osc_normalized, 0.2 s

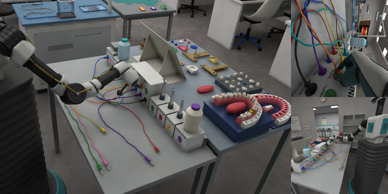R 597 -440 114, 66 -28 -70, 39 92 0, 0, tips 19 38 124, 16 59 126, 6 45 63, -10 43 56, -22 42 51. Base. Camera -632 -1171 1022, 72 40 -57, 53 -84 9

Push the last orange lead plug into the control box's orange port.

[-0.027, 0.025, -0.012, 0.003, -0.002, -0.050, 1.00, -0.002, -0.042, 0.032, -0.010, 0.043, 0.038, 0.000, 0.000, 0.000, 0.000, 0.000, 0.000, 0.000, 0.000, 0.000, 0.000, 0.000, 0.000]
